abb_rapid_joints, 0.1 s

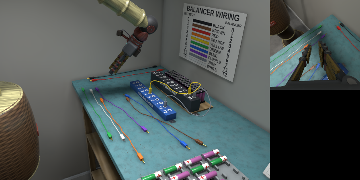R joints -1 25 53 46 22 87 30, 593 114 156, -48 37 -79, 60 80 1, 25. Torso joints 299. Base. Camera 239 -877 576, 38 80 -45, 90 -43 0
MoveAbsJ [-0.9,25.3,52.9,45.7,22.2,86.9,30.1], vmax, fine, tool0;
g_MoveTo 24.7;
Set_torso [299.4];
Set_base [0.0,0.0,0.0];

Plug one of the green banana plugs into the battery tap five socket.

MoveAbsJ [-6.3,22.4,53.9,47.0,14.4,84.8,22.6], vmax, fine, tool0;
